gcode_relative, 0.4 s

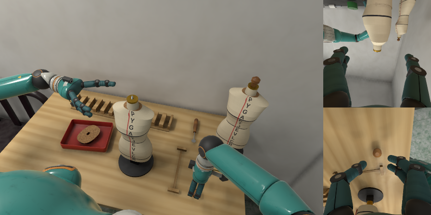R 348 -351 83, 1 3 -100, -100 4 -1, 47, tips 0 -33 145, 12 32 146, -12 32 147. L 409 29 336, -5 -100 0, 100 -5 1, 126, tips 0 75 146, 12 -74 147, -12 -74 146. Base. Camera -56 -313 834, 69 19 -70, 31 -95 5

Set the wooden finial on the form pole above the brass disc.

T1 G91 G1 X-0.9 Y-2.0 Z-4.8 A-0.8 B0.3 C0.1 S47.7
T2 G91 G1 X0.0 Y0.0 Z0.0 A0.0 B0.0 C0.0 S125.8
